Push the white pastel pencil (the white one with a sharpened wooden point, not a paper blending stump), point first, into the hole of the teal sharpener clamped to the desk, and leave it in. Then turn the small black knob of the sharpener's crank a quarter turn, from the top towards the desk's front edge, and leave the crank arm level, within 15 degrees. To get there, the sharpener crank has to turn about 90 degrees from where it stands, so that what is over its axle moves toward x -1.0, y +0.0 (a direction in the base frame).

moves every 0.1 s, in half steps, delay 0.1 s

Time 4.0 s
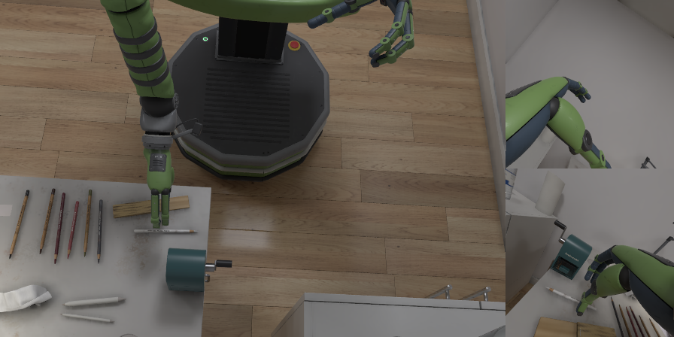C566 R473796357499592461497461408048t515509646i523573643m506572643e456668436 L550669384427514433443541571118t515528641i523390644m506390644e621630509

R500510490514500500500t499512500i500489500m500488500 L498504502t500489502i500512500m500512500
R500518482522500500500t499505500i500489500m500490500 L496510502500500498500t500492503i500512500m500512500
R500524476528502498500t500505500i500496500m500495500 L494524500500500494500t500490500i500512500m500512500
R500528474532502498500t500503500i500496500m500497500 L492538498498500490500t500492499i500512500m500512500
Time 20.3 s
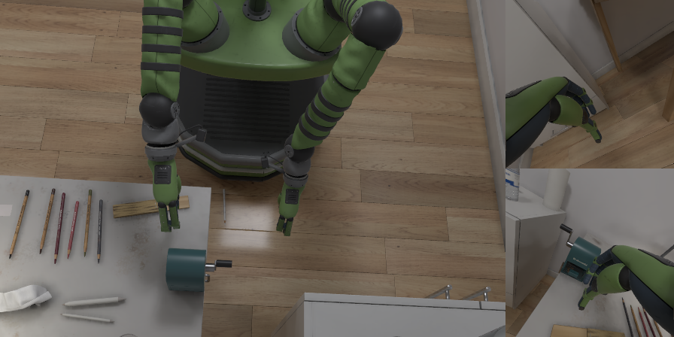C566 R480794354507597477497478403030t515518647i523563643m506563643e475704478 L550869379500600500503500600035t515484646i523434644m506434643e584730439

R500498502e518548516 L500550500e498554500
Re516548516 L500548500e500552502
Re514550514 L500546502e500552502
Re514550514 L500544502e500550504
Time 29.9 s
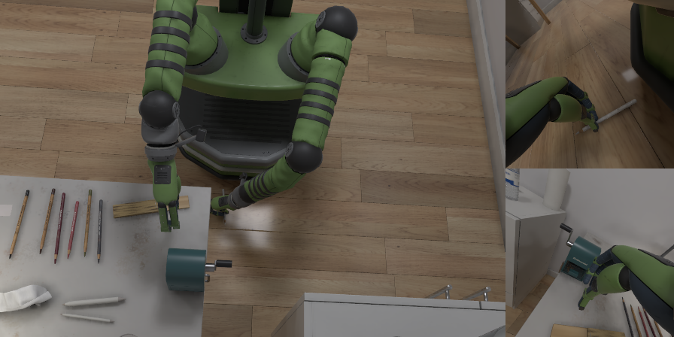C566 R479794354507597477497478403030t515518647i523563643m506563643e481730486 L512996427512599500599488505000t516465646i523451643m506450643e564849419

L500486500t499505500i500499501m500499501
hold
hold
hold
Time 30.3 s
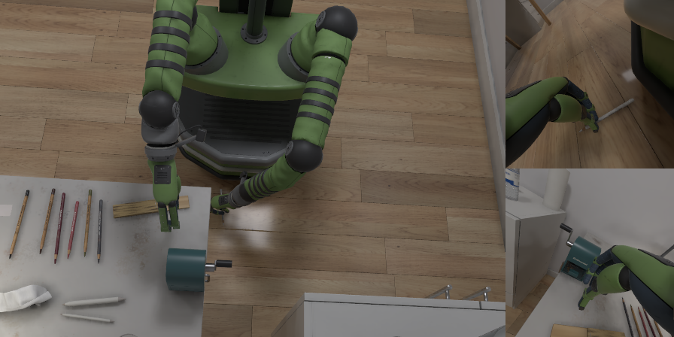C566 R479794354507597477497478403030t515518647i523563643m506563643e481730486 L512993427512599500599488505002t515467646i523450644m506450644e564846419

hold
R502496510t500502500i500499500m500498500 Lt500504500i500496500m500496500
R504492522t500504500m500499500 Lt500506500i500494500m500494500
R508486542500498500500t500502500m500499500
R512482562t500503500i500498500m500499500 L498500502
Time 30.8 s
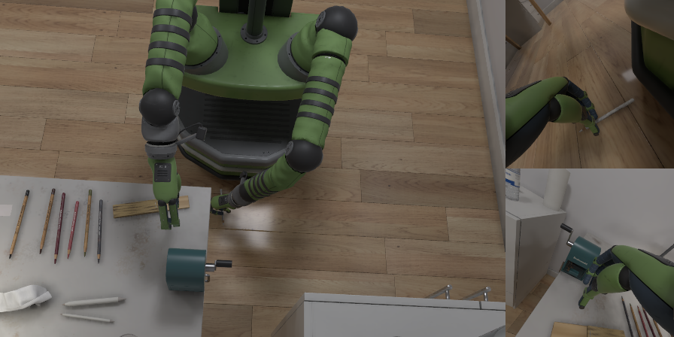C566 R480794357507597477497478403026t515521647i523562643m506562643e481729488 L512993426512599500599488505014t515473646i523445644m506444644e564846419

R514480586502498502500t500499500i500499500 L494506504500498502500
R518482604502498502500 L490512506500496504500
R522490616502496502500e498486606 L490520506500494506500
R522500618502494502500e504492608 L490524506500494506500t500498500i500502500m500502500
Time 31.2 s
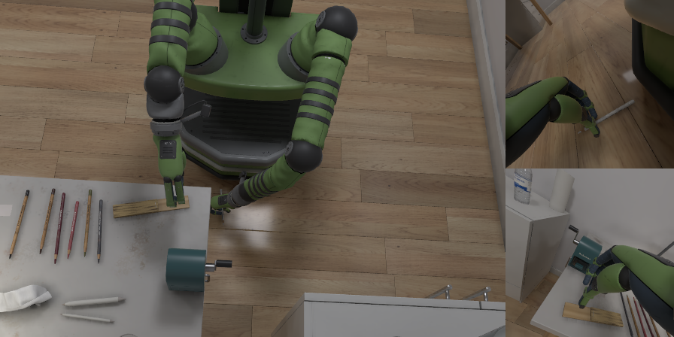C566 R482791370507597478498478403025t515521647i523561643m506561643e480727499 L511994427511599501599489506015t515474646i523444644m506444644e564847419

R524520616504494504500e508496602 L494522506t500495500i500505500m500505500
R522538610504494504500e508498592 L496518502m500505500
R522562600504496504500e502500574 Lt501500500i500501500m500501500
R518582586504496504500e496500554 Lt500495500i500503499m500502499
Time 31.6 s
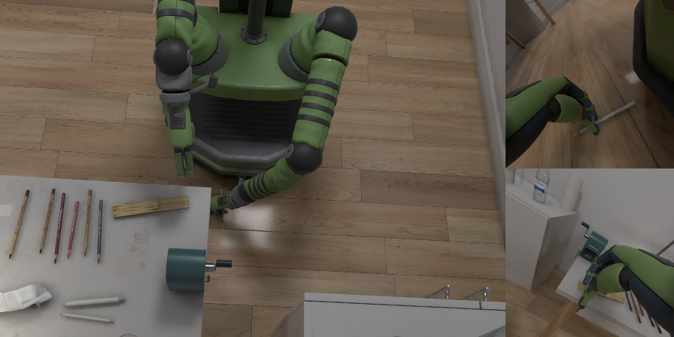C566 R486795388506598479502479402026t515520647i523561643m506561643e480725516 L510998428509600501599491508007t515470646i523449644m506448644e565852420

R516602568504496502500e488500528 Lt501488499i499506497m500503498
R512614554504494502500 Lt501481498i498509496m500505497
R508624540504496502500 L500502500498498500500t501487499i499505498m500503499
R506626530504496502500 L500500498498496500500t501493500i500503500m500502500
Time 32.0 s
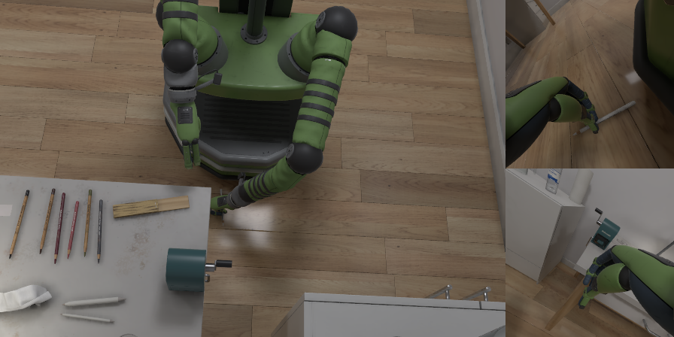C566 R488811399505598481505481402026t515520647i523561643m506561643e478725523 L510998428509600501599491508001t515467646i522451642m506450642e565853420

R504626520502496502500 L500502492500486500500t500496500i500501501m500501501
R500620514502496502500 L502502484500476500500i500501500
R498612508 L504502478500466500500
R498604506e478508414 L506502472498462500500
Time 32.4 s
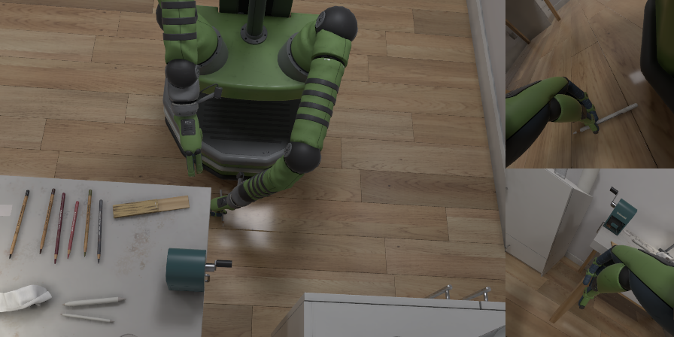C566 R488835403504598483507483402026t515520647i523561643m506561643e472725511 L510998426509600502598491519002t515468646i523451643m506450643e563852420

R498600504500498500500e492510412 L508502470500458500500t500497500m500501500
R498602502e512516406 L510502466500454500500t500498500i499500500
R496606500500496500500e530522398 L512502466500450500500i500499500
R496612500e542530384 L514502464498446500500t500498500
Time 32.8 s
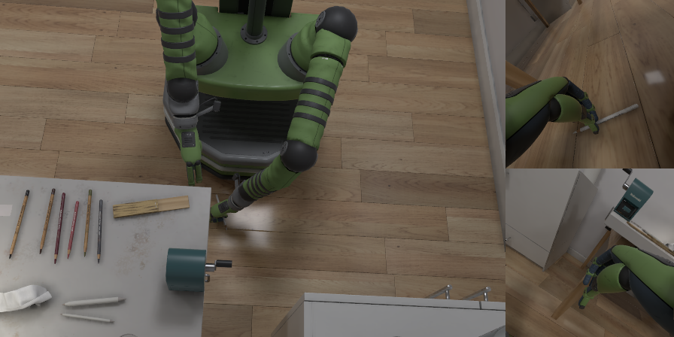C566 R488850403504598483508483402026t515520647i523561643m506561643e471726500 L511998422508600504592491539003t515469646i522451643m507450643e561851421

R494620500502496502500e548542372 L518502460498444500500
R494628500 L520502458498440500500t500496500i500501500
R492634498 L522502456498440500500m499501499
R490634496502498500500 L524502456498438498500t499495500i500502500
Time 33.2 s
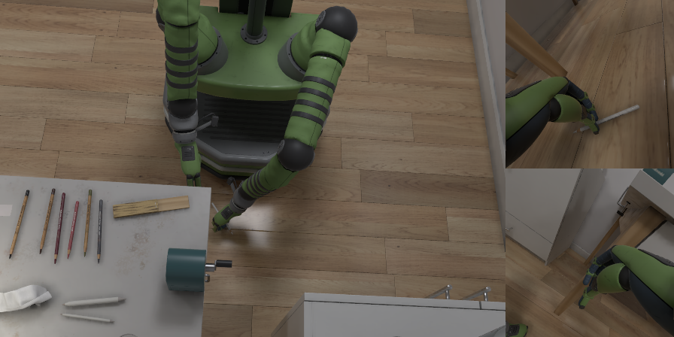C566 R487870403503599484510484402026t515520647i523561643m506561643e479732480 L513998416506600506575492566004t515469646i523451643m507450643e559850421

R488634496 L528502456500438498500i500501500e496504502
R488632496 L530500456500438498500m500502499
R488634496500498500500e546620372 L534502456500438500500
R488632494e542628380 L536500456498438500500
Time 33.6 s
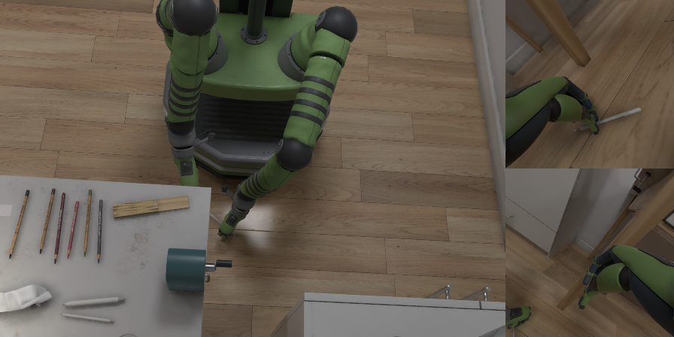C566 R485892402503599485511485402026t515520647i523561643m506561643e487747457 L517998409504600508548491587003t515469646i523452643m506450643e558850421

R486634494500498502500 L538502456498438500500
R486632494500498502500 L538500456498438498500
R486632496 L538502458500440498500
R486632496500498500500e510640422 L534500464500448498500
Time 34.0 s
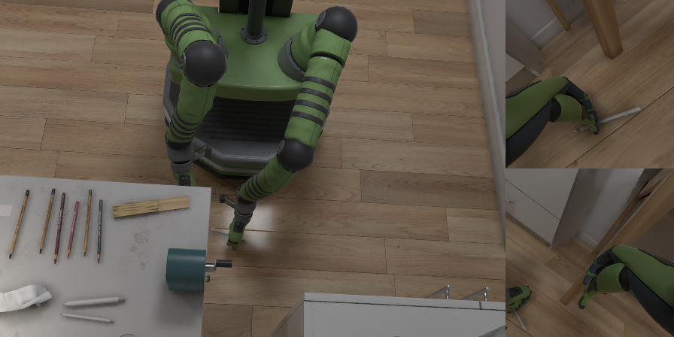C566 R483917401502599485512485402026t515520647i523561643m506561643e494774434 L523998401500600509511491599003t515469646i523452643m506450643e559851421

R484632496500498500500e506642432 L528500472500460500500t500494500
R484630496e504640444 L520500482498474498500t500497500m500501500
R484626496500498502500 L512498490498486498500t501500500m500500501
R486616496 Lt500501500i500499500m500499500
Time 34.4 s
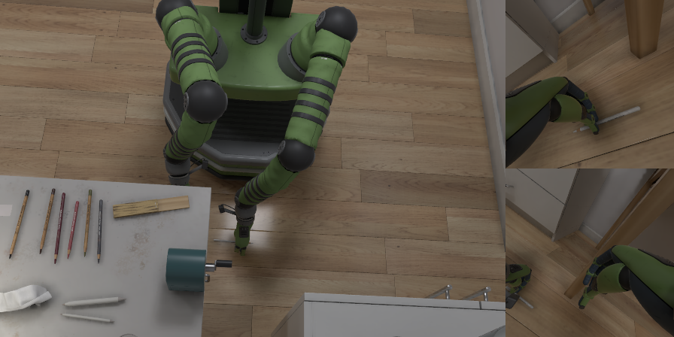C566 R480936400502599486513485402026t515520647i523561643m506561643e495791426 L526998397499600509493491599004t515470646i523452643m506450643e559851421

R488600496 Lt500502500i500498500m500498500
R492578496 L502494500t499502500i500497500m500497499
R492554498500500500500 L500486500t499503500i500497500m500497500
R496532498 L500476502t499507500i500493500m500495500
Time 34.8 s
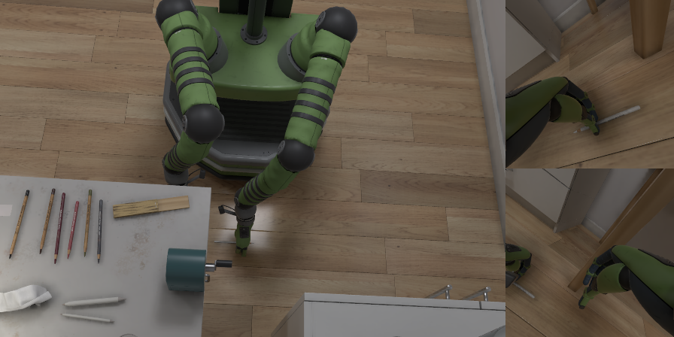C566 R478953399502599486514486402026t515520647i523561643m506561643e493810421 L527998397499600509491491599008t515472646i523449643m506447643e559851421

L498468500t500505500m500495500
L500472502i500495501
R500500500 L500480498m500498501
L500492502
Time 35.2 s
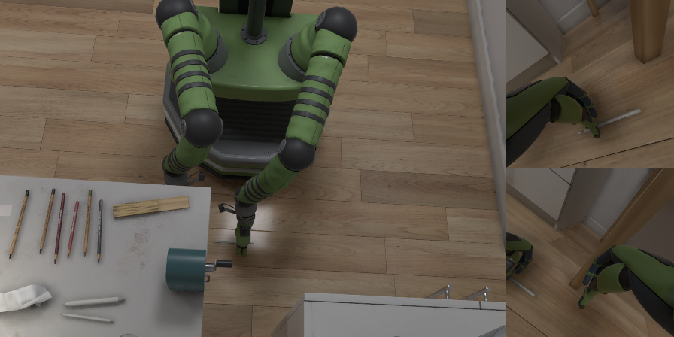C566 R478956399502599486514486402026t515520647i523561643m506561643e493814420 L527993397500600508491492599019t515476646i523442644m506442643e559846420

hold
hold
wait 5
R500498500t500502500 L502498500498504502500
Rt500505501i500498500m500499500 L506496500496508506500
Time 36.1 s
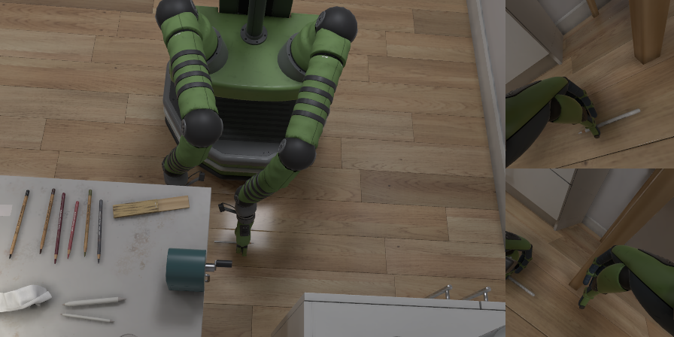C566 R478956399502599486514486402026t515520647i523561643m506561643e493814420 L527993397500600508492491599019t515476646i523442644m506441644e559846420

Rt500501500i500501500m500500501 L512496500492518510500
Rt500504500i500498500m500499500 L518494502490526512500
R508504500500500502500t500499499i500499500m500499500 L522494502486534514500
R520512500502502504500t500502500i500498500 L522494502484536518500
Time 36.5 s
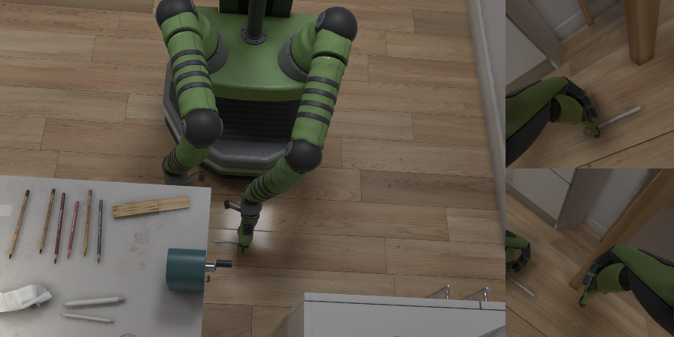C566 R478956399502599486514486402021t515524647i523560643m506561644e493814420 L528993397495600505502496600019t515476646i523442644m506441644e564846419

R542524500502506506500t500498500i500500501m500499500e554520512 L524496502484538518500
R562536500504510508500e572526518 L524496502484540520500
R580546500504512512500 L522498500484540520500
R588552500506514514500 L520500498484540520500
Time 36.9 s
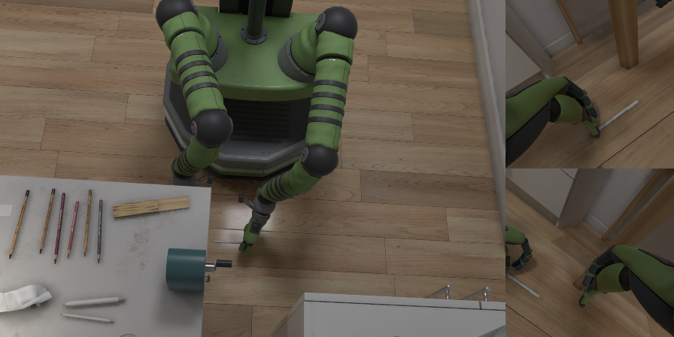C566 R485960399498599488511488401022t515523647i523559644m506559644e499816422 L532992397486599497524506597019t515476646i523442644m506441644e575849417

R594556500506516514500i500500499 L516502496484540520500
R594558500506516514500 L516504496484540518500
R588558502504514512500 L518506496484540518500
R580558502504510510500 L518506496484540518500
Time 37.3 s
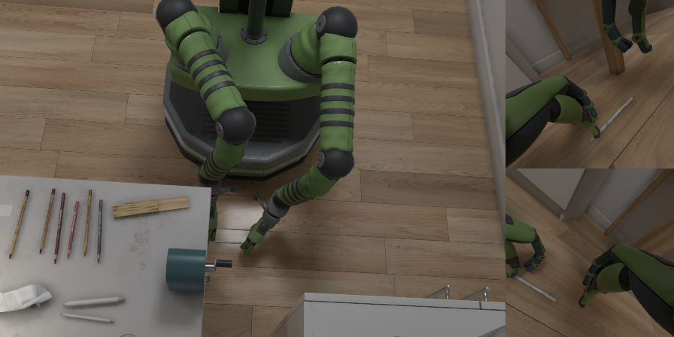C566 R501971399488599492502492400022t515523647i523559643m506559644e518824429 L534993396473596493546519587019t515476646i523442644m506441644e590854418

R566558502 L518504494484538518500
R556560500502504504500 L514504496486534518500
R544556500 L512504498488528514500
R534552498 L508502498492520510500
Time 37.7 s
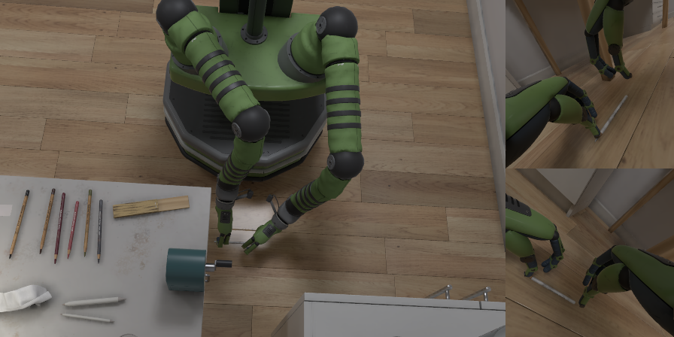C566 R510980399485599494499494400022t515523647i523559643m506559644e525831434 L536993395463593491558530575019t515476646i523442644m506441644e596858419

R526540498 L504500498
R518528500 L502498498498506502500
R510514500
hold
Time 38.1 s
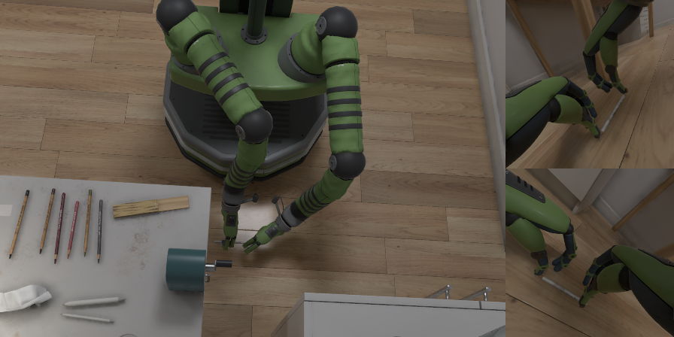C566 R514986399485599494499494400022t515523647i523559643m506559644e528839437 L537993395460591492563534570019t515476646i523442644m506441644e598861420

hold
hold
L500502502
L500504502
L500508502
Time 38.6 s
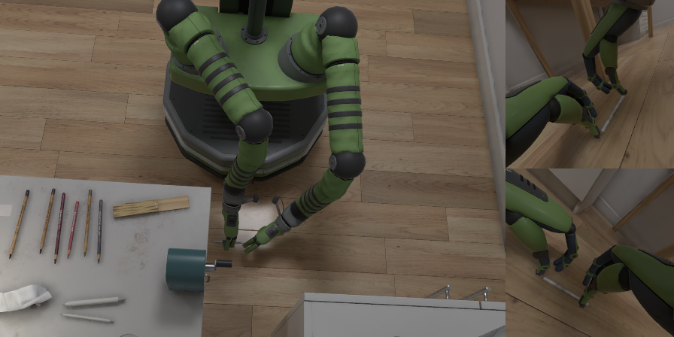C566 R514987399485599494499494400022t515523647i523559643m506559644e528839437 L537994395460591492563534570019t515476646i523442644m506441644e598861420

L500508500
L500510500
L500508500
L500506502
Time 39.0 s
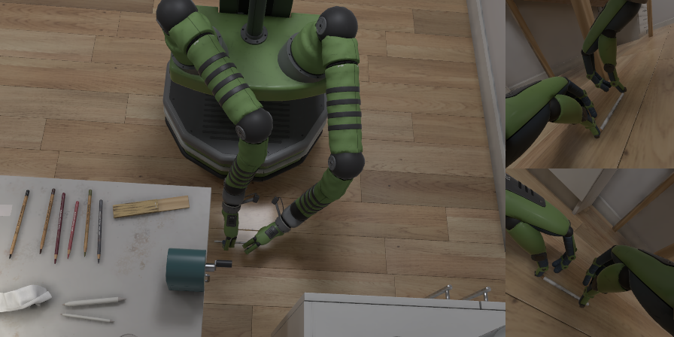C566 R514987399485599494499494400022t515523647i523559643m506559644e528839437 L537996395460591492563534570019t515476646i523442644m506441644e598863421

L500504500
hold
L500502500
hold
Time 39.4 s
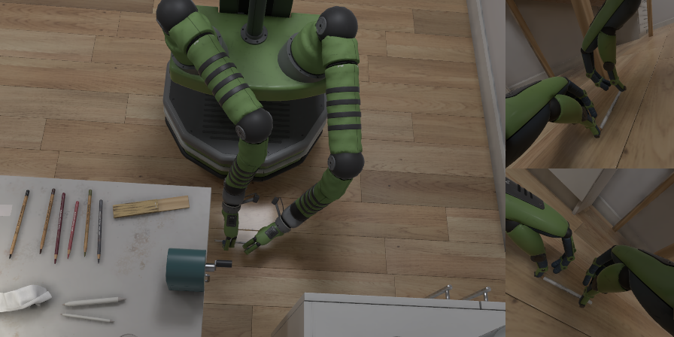C566 R514987399485599494499494400022t515523647i523559643m506559644e528839437 L537996395460591492563534570019t515475646i523442644m506441644e598863421

hold
R500504500502500500500
R498510498506502500500t500504500i500498499m500499499 Lt499502500
R496522496510502498500t500502500i500499500m500498500 Lt499503500
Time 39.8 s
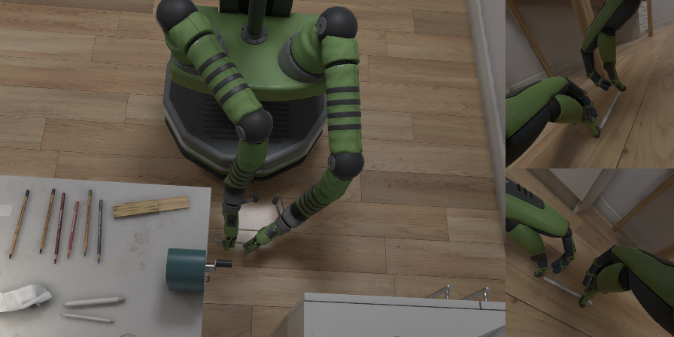C566 R514987399485599494499494400022t515523647i523559643m506559644e528839437 L537996395460591492563534570018t515475646i523442644m506441644e598863421

R494530496516504498500m500499500
R494534496516502496500t500504500i500498500m500498500
R494534498514502496500t500499500i500501500m500501500
R494530498508502498500t500503500i500499500m500499500
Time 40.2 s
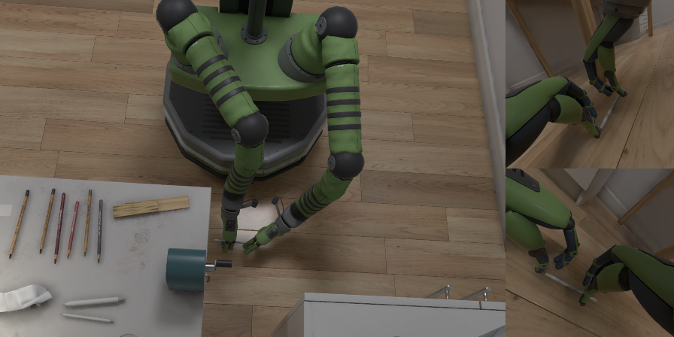C566 R514992399486599503497502400016t515526647i523557643m506557643e525842435 L537996395460591492563534570019t515476647i523442644m506441644e598863421

R496526500t500499500i500499501
R498518500t500502500i500499500m500499500 Lt499503500
R498512500t500505500i500498499m500499500
R498506500t500504499i500496500m500496500
